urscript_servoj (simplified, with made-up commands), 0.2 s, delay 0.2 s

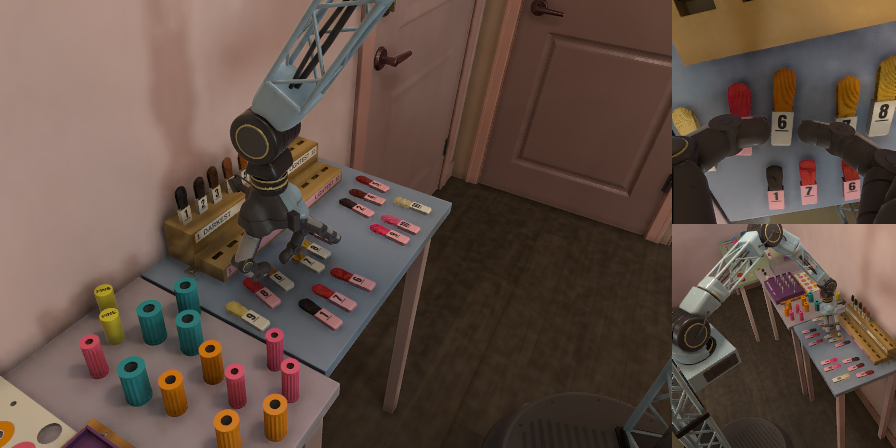R joints -12 67 -15 84 22 33 111, 798 21 831, -2 -4 -100, -55 -83 4, 23, tips 0 -24 158, 30 124 157, 0 22 160, -30 125 157. Torso joints 678. Camera 582 703 1464, 13 -79 -60, -98 -19 5
servoj([-0.2127, 1.1680, -0.2578, 1.4632, 0.3788, 0.5782, 1.9374])
rq_move(217)
set_thumb([0.000, -0.024, 0.158])
set_index([0.030, 0.124, 0.157])
set_middle([0.000, 0.022, 0.160])
set_ring([-0.030, 0.125, 0.157])
set_torso([0.678])

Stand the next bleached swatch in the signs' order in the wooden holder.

servoj([-0.2085, 1.2033, -0.2529, 1.4399, 0.3849, 0.5647, 1.9359])
set_index([0.030, 0.125, 0.157])
set_middle([0.000, 0.023, 0.161])
